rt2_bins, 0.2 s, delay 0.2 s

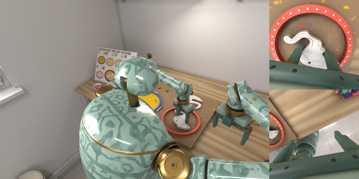R 417 -228 995, 0 0 -100, 0 -100 0, 110. L 459 50 843, -1 -1 -100, -3 -100 1, 58. Base. Camera -104 -430 1597, 40 71 -58, 81 -57 -13

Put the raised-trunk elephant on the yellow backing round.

0 128 128 128 128 128 128 0 121 154 137 128 127 109 134 128 128 128
